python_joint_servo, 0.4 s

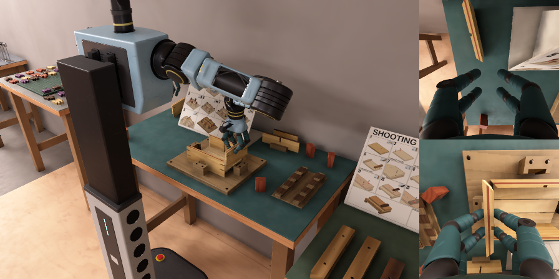R joints 36 75 -70 133 -123 75 150, 301 -254 121, -1 0 -100, 0 100 0, 8, tips 19 -12 130, 19 12 130, -19 13 130, -19 -12 130. L joints 43 49 -47 87 61 -92 115, 503 318 151, 0 0 -100, -2 -100 0, 26, tips 19 21 131, 19 -21 132, -19 -21 131, -19 21 132. Torso joints 878. Base. Camera -592 -915 781, 65 58 -49, 65 -76 -4
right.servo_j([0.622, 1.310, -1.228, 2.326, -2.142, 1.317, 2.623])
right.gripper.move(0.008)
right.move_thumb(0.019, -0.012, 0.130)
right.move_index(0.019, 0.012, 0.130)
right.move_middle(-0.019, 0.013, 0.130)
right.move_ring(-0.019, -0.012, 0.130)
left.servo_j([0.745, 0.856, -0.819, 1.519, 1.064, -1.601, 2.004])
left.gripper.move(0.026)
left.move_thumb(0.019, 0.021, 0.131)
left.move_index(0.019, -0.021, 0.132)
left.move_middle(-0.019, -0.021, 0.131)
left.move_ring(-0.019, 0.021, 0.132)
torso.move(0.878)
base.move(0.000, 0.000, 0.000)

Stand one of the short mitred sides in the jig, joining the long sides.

right.servo_j([0.598, 1.301, -1.242, 2.302, -2.175, 1.280, 2.631])
right.gripper.move(0.000)
right.move_thumb(0.019, -0.001, 0.125)
right.move_index(0.019, -0.009, 0.120)
right.move_middle(-0.019, -0.009, 0.120)
right.move_ring(-0.019, 0.009, 0.120)
left.move_index(0.019, -0.022, 0.132)
